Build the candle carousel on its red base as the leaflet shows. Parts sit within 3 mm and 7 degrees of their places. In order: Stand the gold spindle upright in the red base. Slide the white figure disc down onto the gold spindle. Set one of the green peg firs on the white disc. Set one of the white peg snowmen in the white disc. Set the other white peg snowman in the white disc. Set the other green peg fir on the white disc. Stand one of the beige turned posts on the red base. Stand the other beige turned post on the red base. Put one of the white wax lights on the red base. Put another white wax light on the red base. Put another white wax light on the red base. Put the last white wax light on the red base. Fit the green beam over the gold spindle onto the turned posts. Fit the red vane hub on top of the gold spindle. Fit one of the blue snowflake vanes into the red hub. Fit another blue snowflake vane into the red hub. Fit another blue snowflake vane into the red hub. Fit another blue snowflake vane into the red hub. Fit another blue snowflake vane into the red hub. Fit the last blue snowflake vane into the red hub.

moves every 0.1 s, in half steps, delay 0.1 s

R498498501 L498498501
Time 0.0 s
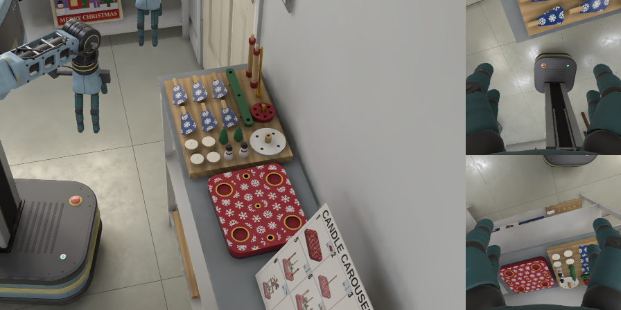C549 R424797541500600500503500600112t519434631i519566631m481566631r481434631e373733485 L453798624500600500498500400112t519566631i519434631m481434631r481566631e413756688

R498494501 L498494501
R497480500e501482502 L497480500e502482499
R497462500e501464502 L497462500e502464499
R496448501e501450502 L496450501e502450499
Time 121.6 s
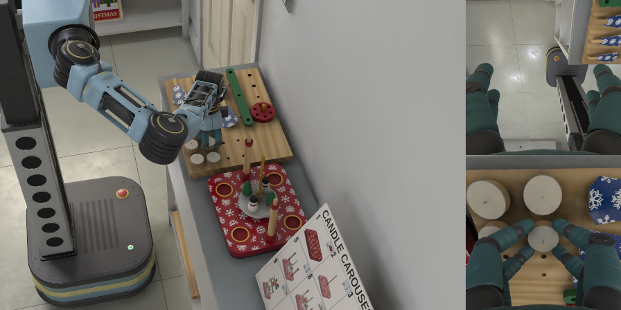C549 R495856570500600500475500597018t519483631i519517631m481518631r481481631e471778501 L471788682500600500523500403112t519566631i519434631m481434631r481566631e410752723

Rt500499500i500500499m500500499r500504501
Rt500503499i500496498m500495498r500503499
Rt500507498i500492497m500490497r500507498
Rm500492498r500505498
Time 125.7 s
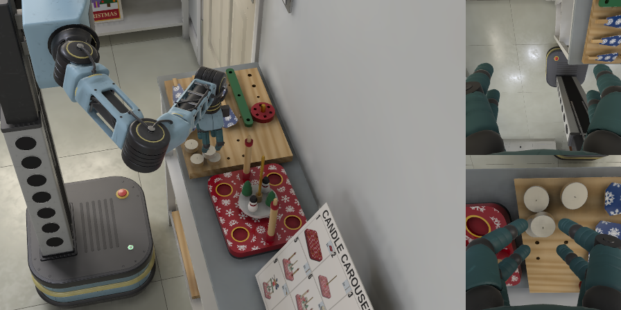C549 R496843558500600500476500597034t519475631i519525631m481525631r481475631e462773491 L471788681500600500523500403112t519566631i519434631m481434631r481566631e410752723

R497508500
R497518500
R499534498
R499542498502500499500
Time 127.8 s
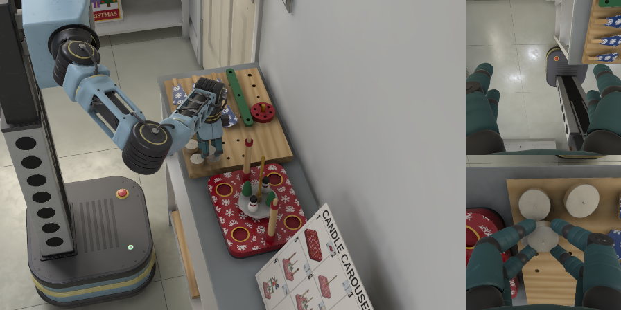C549 R496852558500600500475500597015t519485630i519516631m481516630r481484630e462776492 L471788682500600500523500403112t519566631i519434631m481434631r481566631e410752723

hold
R497490500m500493498
R499476498
R501456494500502500500e498478494
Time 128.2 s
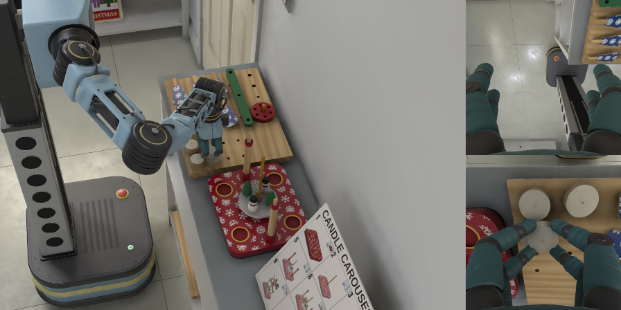C549 R496851558500600500475500597014t519485630i519515630m481515630r481484630e462776492 L471788681500600500523500403112t519566631i519434631m481434631r481566631e410752723

R504444485500504500500
R511448464500508500500
R519462443501510502500
R528482421501514502500
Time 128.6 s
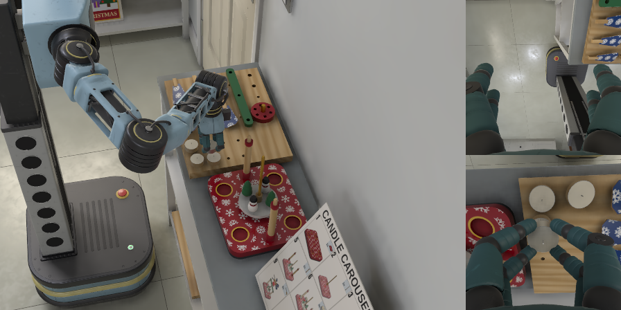C549 R497843555500600500478500598014t519485630i519515630m481515630r481484630e461772490 L471788682500600500523500403112t519566631i519434631m481434631r481566631e410752723

R532496406501518502500
R534506399500520500500
R534514402500520500500
R528532418498518501500
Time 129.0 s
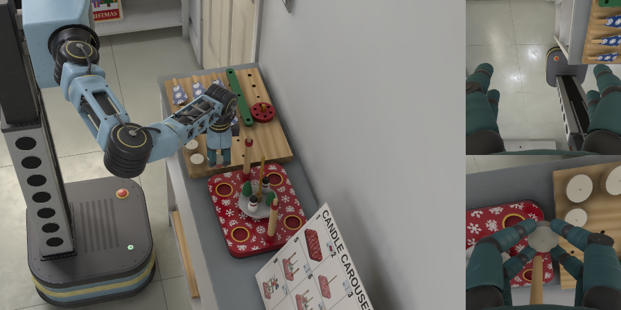C549 R503843540499600501488499599014t519485630i519515630m481515630r481484630e453770485 L471788681500600500523500403112t519566631i519434631m481434631r481566631e410752723

R520548440498514501500
R511552464499510498500
R504544482499506498500
R500526493499504498500
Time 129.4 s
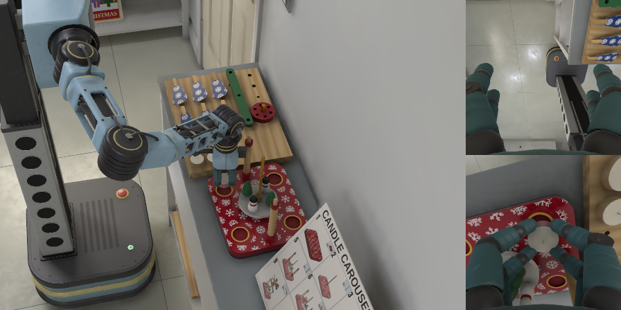C549 R506850530499600501496499600014t519485630i519515630m481515630r481484630e451770483 L472788681500600500523500403112t519566631i519434631m481434631r481566631e410752723

R499512498
hold
hold
hold
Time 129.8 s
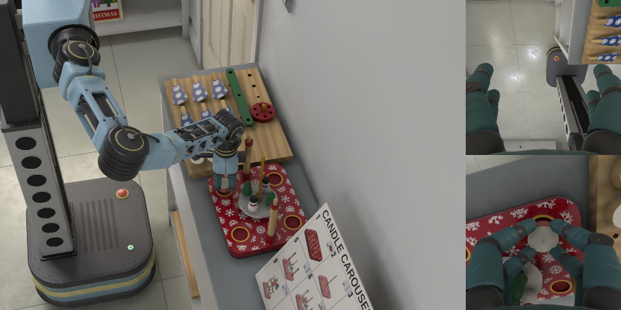C549 R506853529499600501497499600014t519485630i519515630m481515630r481484630e451771483 L471788681500600500523500403112t519566631i519434631m481434631r481566631e410752723

hold
R498502501500500503500
R498508501
R498510501
R499510498
R499510498
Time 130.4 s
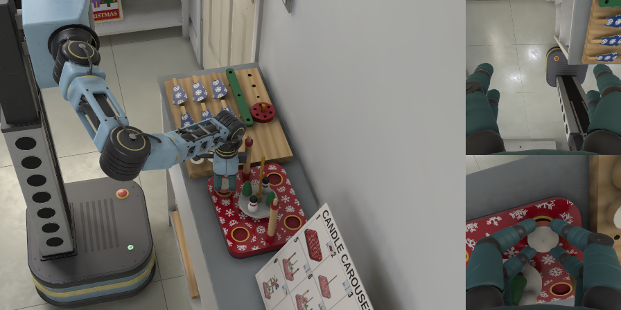C549 R506854530498600501497499600014t519485630i519515630m481515630r481484630e452772484 L471788681500600500523500403112t519566631i519434631m481434631r481566631e410752723

R497510500
R498510501t499503499i501492497m501492497
R498508501
R498506501
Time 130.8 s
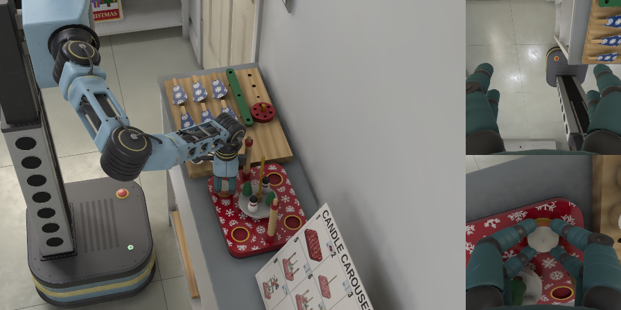C549 R506856529498600501497499600014t519485630i519515630m481515630r481484630e452772484 L471788681500600500523500403112t519566631i519434631m481434631r481566631e410752723

hold
hold
hold
Ri501495498m501494498r501506498
Rt500501500i500498500m500498500r500502500
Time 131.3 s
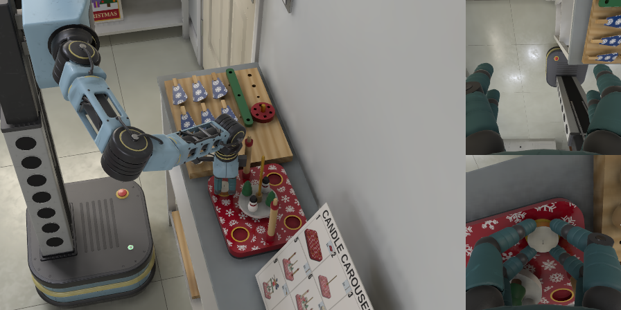C549 R507857529498600501497499600015t519485630i519515630m481515630r481484630e452773484 L471788681500600500523500403112t519566631i519434631m481434631r481566631e410752723

Rt500499500i500501500m500501500r500499500
Rt500497500i500503500m500503500r500497500
Rt500495500i500505500m500505500r500495500
Rt500492500i500508500m500508500r500492500
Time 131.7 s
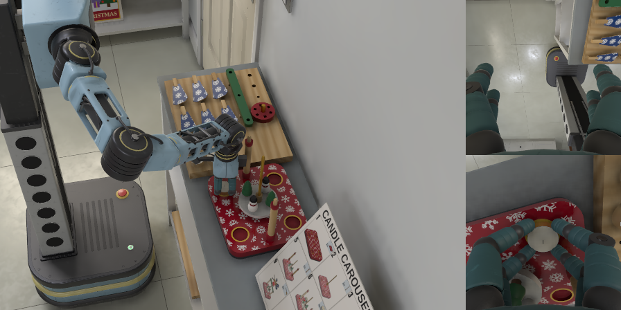C549 R507857530498600501497499600019t519482630i519518631m481518631r481481631e452773484 L471788681500600500523500403112t519566631i519434631m481434631r481566631e410752723

Rm500507500r500494500
Rr500497500
Rm500502500
hold
R497496500
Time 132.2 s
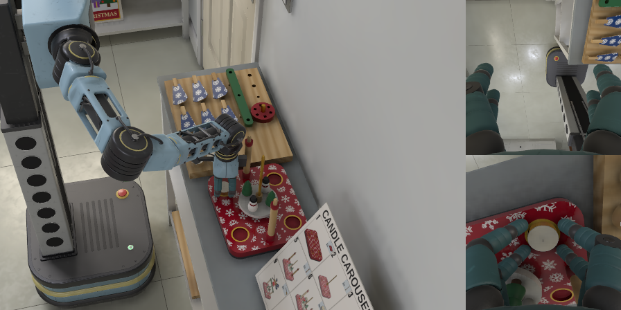C549 R507857530498600501497499600034t519475630i519525631m481525631r481475631e452773484 L471788681500600500523500403112t519566631i519434631m481434631r481566631e410752723

R497486500t500500501
R498472501
R497448510501492494500
R494428522502482486500
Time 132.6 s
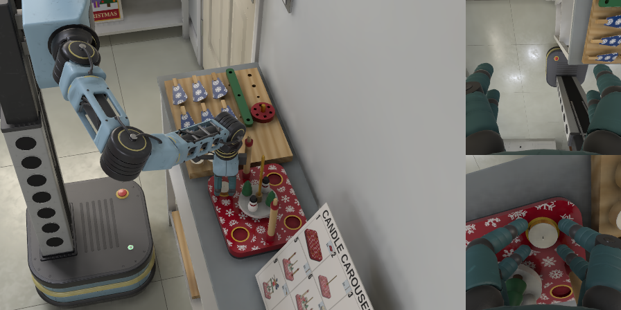C549 R506854530498600501497499600034t519475631i519525631m481525631r481475631e452772484 L471788681500600500523500403112t519566631i519434631m481434631r481566631e410752723

R489430546503470475500
R484444572504462469500
R482460599508454461500
R480472613511450459500
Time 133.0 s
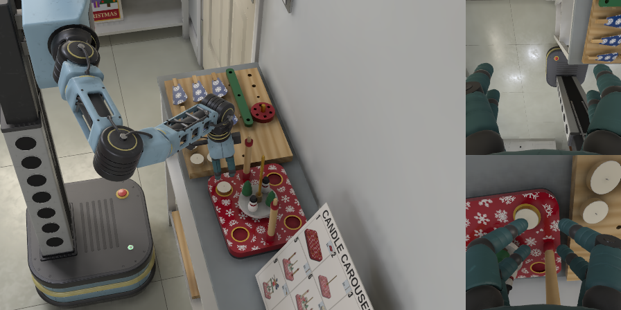C549 R505843538512599503480499598034t519475631i519525631m481525631r481475631e448769482 L471788681500600500523500403112t519566631i519434631m481434631r481566631e410752723

R480492606512454463500
R481510584513464470500
R485524554510474480500
R492530529508484487500
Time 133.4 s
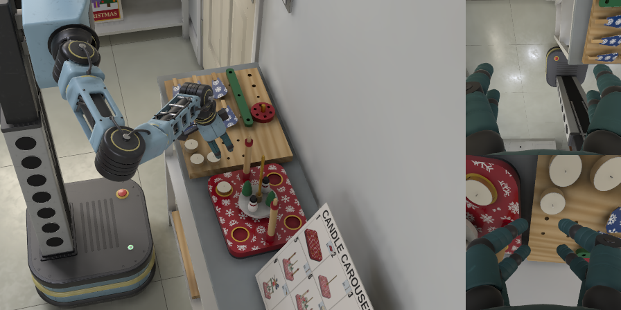C549 R503842555530594514456500590034t519475631i519525631m481525631r481475631e449771482 L471788682500600500523500403112t519566631i519434631m481434631r481566631e410752723

R494522512
hold
hold
hold
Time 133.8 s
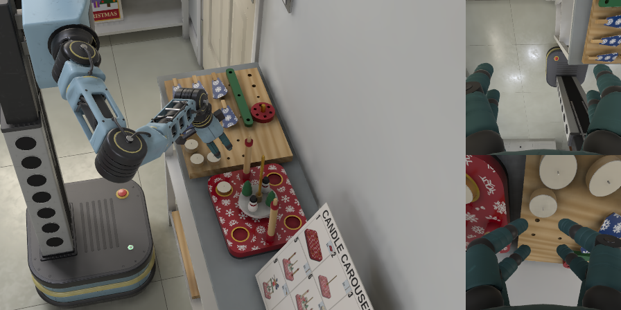C549 R502846557533593518452500588034t519475631i519525631m481525631r481475631e450772483 L471788681500600500523500403112t519566631i519434631m481434631r481566631e410752723

hold
Rt500493499i500507500m500507500r500493500
Rt500493499
Rt500494500
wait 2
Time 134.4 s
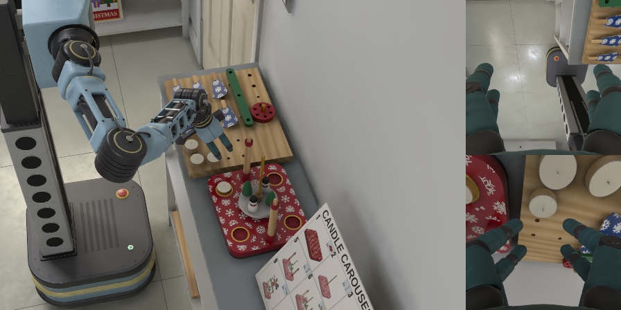C549 R502846557533593518452500588046t519468631i519531631m481531631r481470631e450772483 L471788681500600500523500403112t519566631i519434631m481434631r481566631e410752723

hold
R500508500500498500500
R501520502e512500506
R500534503
R498542501
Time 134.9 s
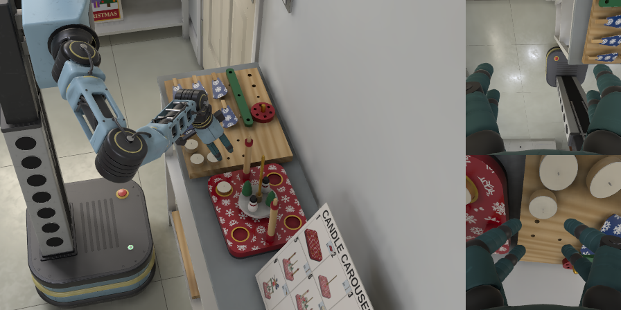C549 R503847557532593519451500587048t519467631i519532631m481532631r481469631e450772483 L471788681500600500523500403112t519566631i519434631m481434631r481566631e410752723

R497540500
R497532500
R497518500
hold
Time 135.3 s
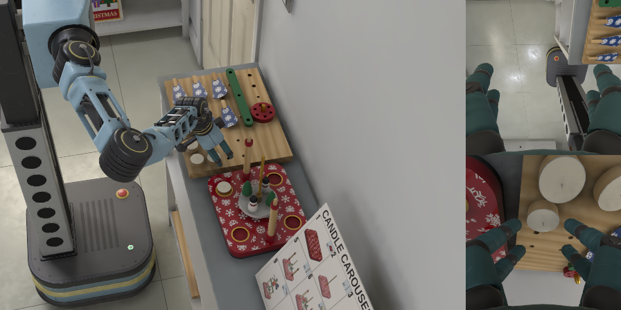C549 R503854557532593519451500587048t519467631i519532631m481532631r481469631e452774484 L471788681500600500523500403112t519566631i519434631m481434631r481566631e410752723

hold
hold
Rt500505500i500496500m500495500r500504500
R499500498499500498500
Rt500505500i500496500r500504500
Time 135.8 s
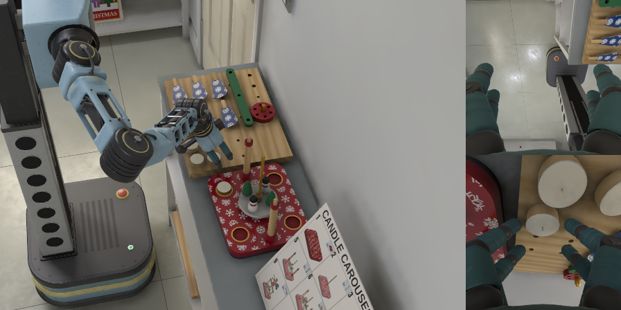C549 R503855557532593519451500587047t519468631i519531631m481531631r481469631e452774484 L471788681500600500523500403112t519566631i519434631m481434631r481566631e410752723

Rt500505500i500496500m500495500r500504500
R497498500t500505500i500496500m500495500r500504500
Rt500505500i500496500m500495500r500504500
Rt500501500i500501500m500495500r500504500
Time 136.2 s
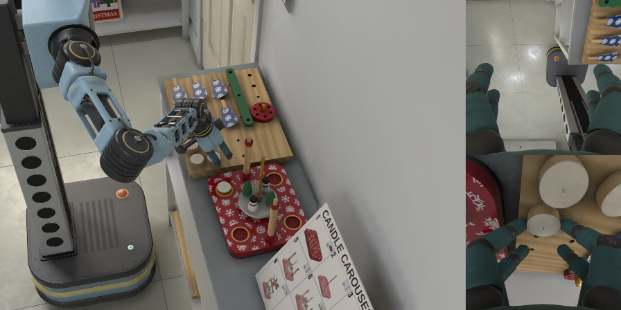C549 R503855557533593518451500587035t519475631i519526631m481525631r481474631e452774485 L471788681500600500523500403112t519566631i519434631m481434631r481566631e410752723

Rm500495500r500504500
Rm500496500r500504500
Rm500496500r500504500
Rm500496500r500504500
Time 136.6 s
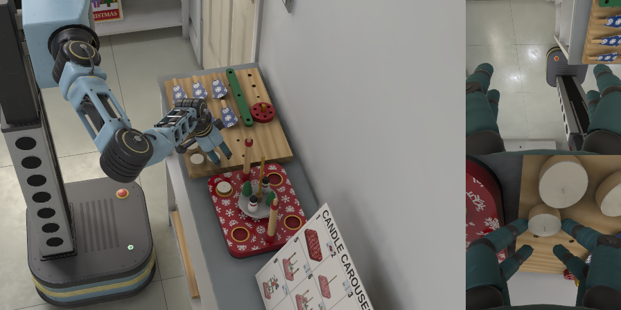C549 R503855557533593518451500587036t519476631i519528631m481520631r481478631e452774484 L471788681500600500523500403112t519566631i519434631m481434631r481566631e410752723

Rm500496500r500504500
Rm500496500r500504500
Rm500496500r500504500
Rm500496500r500501500
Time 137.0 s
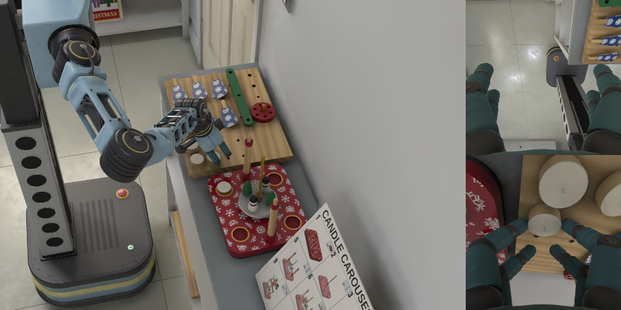C549 R503855557533593518451500587036t519476631i519528631m481515631r481483631e452774484 L471788681500600500523500403112t519566631i519434631m481434631r481566631e410752723

Rm500496500r500498500
Rm500496500
Rm500496500
Rm500496500
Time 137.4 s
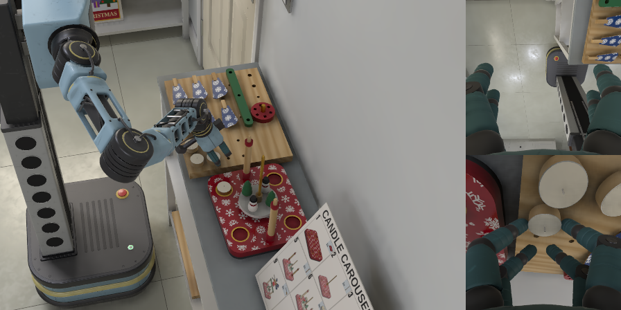C549 R503855557533593518451500587036t519476631i519528631m481511631r481483631e452774484 L471788681500600500523500403112t519566631i519434631m481434631r481566631e410752723

Rm500496500
Rt500501500m500499500
Rt500505499i500494499m500496498r500506499
Rt500508498i500489498m500491496r500511497
